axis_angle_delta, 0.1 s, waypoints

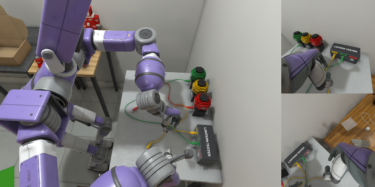R 508 -253 201, 9 73 -68, 30 -67 -68, 9, tips 18 29 106, 18 64 107, 7 43 74, -10 40 66. L 526 -103 114, 11 -40 -91, -72 -66 21, 9, tips 17 -30 106, 18 -64 108, 6 -43 74, -10 -40 66. Base. Camera 430 -422 823, -6 58 -81, 100 8 -2

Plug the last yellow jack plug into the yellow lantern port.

right position: 0.0 0.1 0.0; rotation: 0.76 -0.30 0.58 0.2; gripper: 1.0; thumb: 0.0 0.0 0.0; index: -0.1 0.0 0.1; middle: 0.0 0.0 0.0; ring: 0.0 0.0 0.0
left position: -2.6 -1.1 -0.3; rotation: 0.20 -0.17 -0.96 25.0; gripper: 0.9; thumb: 0.0 0.0 0.0; index: -0.1 0.0 0.0; middle: 0.1 0.0 -0.1; ring: 0.0 0.0 0.0
base: 0.1 0.1 0.0
